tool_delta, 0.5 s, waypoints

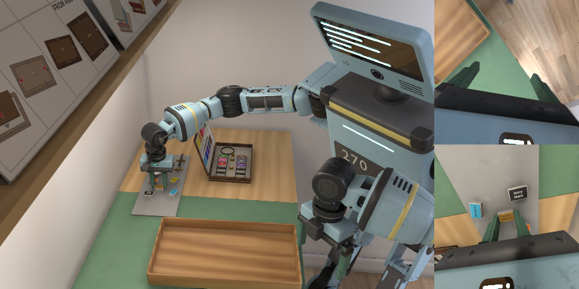R -201 924 1262, 1 100 2, -100 1 7, 31. L 234 705 701, 0 100 0, 56 0 -83, 110. Base. Camera 949, 0 51 86, 100 -1 0

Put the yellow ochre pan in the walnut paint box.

R495480456500500500469 B500500500
